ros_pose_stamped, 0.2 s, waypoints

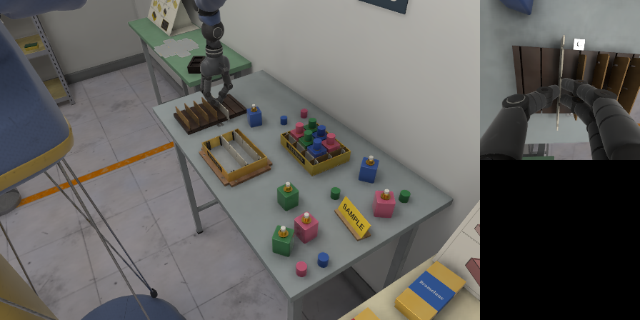R 767 178 58, -7 2 -100, -96 27 7, 0, tips 0 -11 177, 15 10 178, -15 10 178. Base. Camera 39 -762 748, 50 58 -65, 71 -70 -8
pose: {position: {x: 0.7668, y: 0.1776, z: 0.0579}, orientation: {x: 0.604, y: -0.796, z: -0.030, w: 0.020}}
gripper: {position: 0.0000}
thumb: {thumb_x: 0.0000, thumb_y: -0.0108, thumb_z: 0.1766}
index: {index_x: 0.0152, index_y: 0.0100, index_z: 0.1779}
middle: {middle_x: -0.0152, middle_y: 0.0100, middle_z: 0.1778}
base: {forward: 0.0000, left: 0.0000, turn_left: 0.000}

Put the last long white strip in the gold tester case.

pose: {position: {x: 0.7671, y: 0.1772, z: 0.0675}, orientation: {x: 0.604, y: -0.796, z: -0.030, w: 0.020}}
gripper: {position: 0.0002}
thumb: {thumb_x: 0.0000, thumb_y: 0.0072, thumb_z: 0.1676}
index: {index_x: 0.0152, index_y: -0.0040, index_z: 0.1719}
middle: {middle_x: -0.0152, middle_y: -0.0035, middle_z: 0.1717}
